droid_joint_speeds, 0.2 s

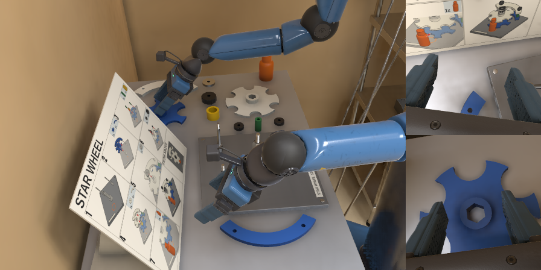R joints 7 4 79 10 -42 165, 603 -255 898, 67 3 -74, 5 -100 0, 67. L joints 10 -15 112 23 -64 143, 471 206 966, 59 -25 -77, -39 -92 0, 82. Torso joints 832. Base. Camera 473 755 1611, 0 -76 -65, -100 5 -7

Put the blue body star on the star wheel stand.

[-0.01, 0.13, -0.41, 0.05, 0.28, -0.07, 0.29, 0.00, 0.01, -0.02, 0.00, 0.00, 0.00, 0.13, 0.000, 0.000, 0.000, 0.00]
